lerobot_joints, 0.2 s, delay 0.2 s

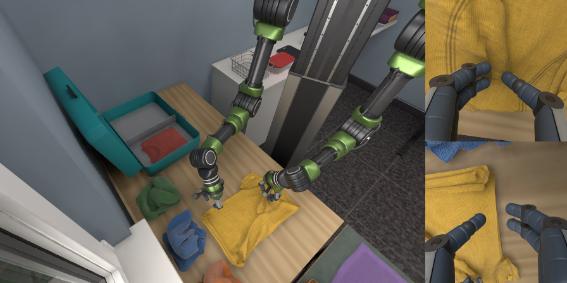R joints 5 8 88 37 -79 112, 547 -199 83, 0 0 -100, -49 -87 0, 26, tips 0 -22 146, 12 21 147, -12 21 147. L joints -26 -4 92 40 -82 97, 377 -2 31, 0 0 -100, -28 -96 0, 13, tips 0 16 145, 12 -15 147, -12 -15 147. Torso joints 718. Base. Camera 909 -42 942, -58 -27 -77, -46 89 3
{"right_j1.pos": 5.2, "right_j2.pos": 7.8, "right_j3.pos": 87.5, "right_j4.pos": 36.7, "right_j5.pos": -79.1, "right_j6.pos": 112.1, "right_grip.pos": 21, "right_thumb_x.pos": 0.0, "right_thumb_y.pos": -22.3, "right_thumb_z.pos": 145.8, "right_index_x.pos": 11.5, "right_index_y.pos": 20.7, "right_index_z.pos": 146.5, "right_middle_x.pos": -11.5, "right_middle_y.pos": 21.2, "right_middle_z.pos": 146.7, "left_j1.pos": -26.0, "left_j2.pos": -4.1, "left_j3.pos": 92.4, "left_j4.pos": 39.8, "left_j5.pos": -82.3, "left_j6.pos": 96.6, "left_grip.pos": 11, "left_thumb_x.pos": 0.0, "left_thumb_y.pos": 15.7, "left_thumb_z.pos": 145.4, "left_index_x.pos": 11.5, "left_index_y.pos": -14.8, "left_index_z.pos": 146.8, "left_middle_x.pos": -11.5, "left_middle_y.pos": -14.9, "left_middle_z.pos": 146.9, "t1.pos": 717.5, "forward.pos": 0.0, "left.pos": 0.0, "turn_left.pos": 0.0}

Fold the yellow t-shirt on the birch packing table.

{"right_j1.pos": 5.2, "right_j2.pos": 7.8, "right_j3.pos": 87.5, "right_j4.pos": 36.7, "right_j5.pos": -79.0, "right_j6.pos": 112.1, "right_grip.pos": 21, "right_thumb_x.pos": 0.0, "right_thumb_y.pos": -22.4, "right_thumb_z.pos": 145.8, "right_index_x.pos": 11.5, "right_index_y.pos": 20.9, "right_index_z.pos": 146.5, "right_middle_x.pos": -11.5, "right_middle_y.pos": 21.3, "right_middle_z.pos": 146.6, "left_j1.pos": -30.1, "left_j2.pos": -5.1, "left_j3.pos": 96.6, "left_j4.pos": 38.8, "left_j5.pos": -81.1, "left_j6.pos": 103.0, "left_grip.pos": 14, "left_thumb_x.pos": 0.0, "left_thumb_y.pos": 18.4, "left_thumb_z.pos": 145.4, "left_index_x.pos": 11.5, "left_index_y.pos": -17.5, "left_index_z.pos": 146.8, "left_middle_x.pos": -11.5, "left_middle_y.pos": -16.7, "left_middle_z.pos": 146.9, "t1.pos": 717.5, "forward.pos": 0.1, "left.pos": 0.0, "turn_left.pos": 0.0}
